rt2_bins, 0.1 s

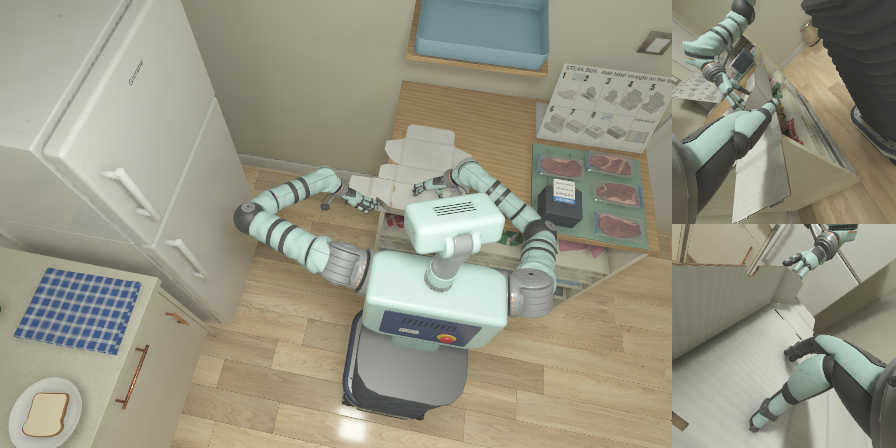R 474 -2 893, 1 2 -100, 3 100 2, 81, tips 13 -11 103, 18 89 104, 4 89 105. L 372 254 902, 0 0 -100, -18 98 0, 23, tips 47 -87 62, 22 -118 85, 5 -128 87. Base. Camera -345 170 2250, 43 9 -90, 18 -98 -1

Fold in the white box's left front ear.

0 128 128 128 128 128 128 0 128 128 128 128 128 128 128 128 128 138 121 129 128 128 115 180 128 128 128 128 128 128 128 129 129 128 128 128
